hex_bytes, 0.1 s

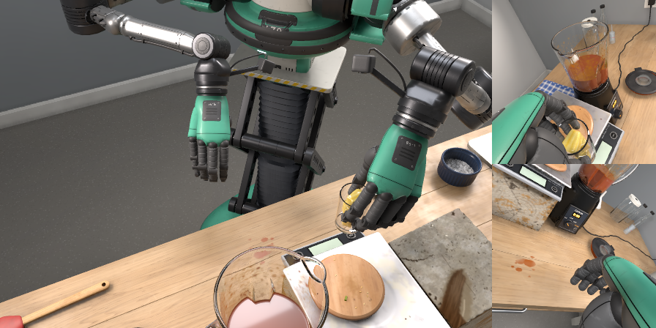R -51 664 637, 0 100 0, -1 0 -100, 63, tips 15 8 124, 21 86 125, 4 86 125, -12 87 122, -28 88 109. L 158 540 431, -32 94 10, 24 -2 97, 37, tips 15 -20 124, 21 -72 126, 3 -72 126, -12 -65 122, -28 -67 109. Camera 822, 0 73 69, 100 0 0

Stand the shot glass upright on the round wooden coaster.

8008008008008008005938008008008008008008008008008008008008008008007D772880F8158017B0C59800800800800800800800800800800800800800800800
